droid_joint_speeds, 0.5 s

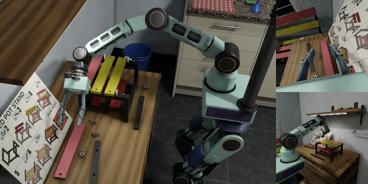R joints 4 62 32 65 32 53 79, 644 360 167, -3 81 -59, 100 3 0, 61. Torso joints 378. Base. Camera 279 1202 1064, 9 -77 -64, -99 -16 5

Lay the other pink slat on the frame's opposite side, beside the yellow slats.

[-0.30, 0.33, -0.03, -0.29, 0.00, -0.17, 0.02, 0.56, 0.000, 0.000, 0.000, 0.000]
